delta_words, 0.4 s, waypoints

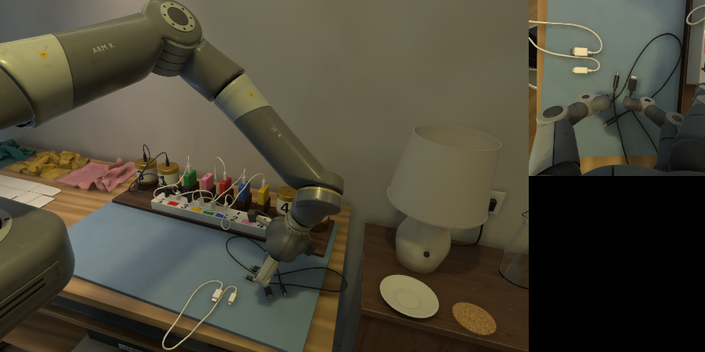R 19 561 614, -37 90 22, 32 -10 94, 18, tips 0 -22 158, 30 125 157, 0 20 160, -30 125 157. Base. Camera 627, 2 45 89, 100 -4 0

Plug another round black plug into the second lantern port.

R left 6 down 4 away 3 cw 7 tipleft 4 open 1t500500500i500500500m500500500r500500500 B500500500
